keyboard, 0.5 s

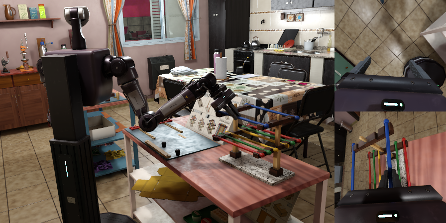R 297 437 1399, 60 77 -22, -75 45 -49, 11. L -764 659 2095, -4 99 15, 93 9 -35, 110. Base. Camera 725, -1 27 96, 100 5 0

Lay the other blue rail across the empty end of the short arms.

R> a1 f7 x11
